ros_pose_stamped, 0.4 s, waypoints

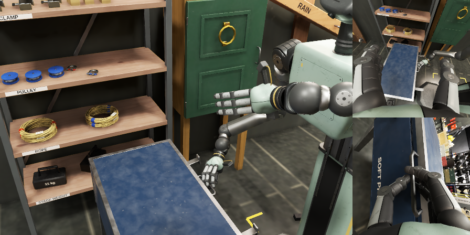R 368 -276 698, 62 67 -40, 51 4 86, 4, tips 0 -10 145, 23 -4 142, 0 12 147, -23 6 147. L 462 61 1332, 16 -91 -40, -98 -17 1, 126, tips 0 76 145, 23 -74 147, 0 -74 147, -23 -74 147. Camera 935 799 1761, -30 -81 -50, -94 35 0
right_pose: {position: {x: 0.3675, y: -0.2763, z: 0.6976}, orientation: {x: 0.438, y: 0.714, z: 0.536, w: 0.104}}
right_gripper: {position: 0.0043}
right_thumb: {thumb_x: 0.0000, thumb_y: -0.0095, thumb_z: 0.1452}
right_index: {index_x: 0.0230, index_y: -0.0044, index_z: 0.1417}
right_middle: {middle_x: 0.0000, middle_y: 0.0125, middle_z: 0.1472}
right_ring: {ring_x: -0.0230, ring_y: 0.0064, ring_z: 0.1471}
left_pose: {position: {x: 0.4623, y: 0.0607, z: 1.3321}, orientation: {x: 0.641, y: -0.536, z: 0.419, w: 0.356}}
left_gripper: {position: 0.1261}
left_thumb: {thumb_x: 0.0000, thumb_y: 0.0758, thumb_z: 0.1449}
left_index: {index_x: 0.0230, index_y: -0.0741, index_z: 0.1465}
left_middle: {middle_x: 0.0000, middle_y: -0.0741, middle_z: 0.1465}
left_ring: {ring_x: -0.0230, ring_y: -0.0741, ring_z: 0.1465}

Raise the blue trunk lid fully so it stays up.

right_pose: {position: {x: 0.3723, y: -0.2753, z: 0.6969}, orientation: {x: 0.439, y: 0.712, z: 0.536, w: 0.110}}
right_gripper: {position: 0.0000}
right_thumb: {thumb_x: 0.0000, thumb_y: 0.0153, thumb_z: 0.1292}
right_index: {index_x: 0.0230, index_y: -0.0101, index_z: 0.1396}
right_middle: {middle_x: 0.0000, middle_y: -0.0052, middle_z: 0.1398}
right_ring: {ring_x: -0.0230, ring_y: -0.0066, ring_z: 0.1397}
left_pose: {position: {x: 0.4635, y: 0.0608, z: 1.3317}, orientation: {x: 0.641, y: -0.536, z: 0.419, w: 0.356}}
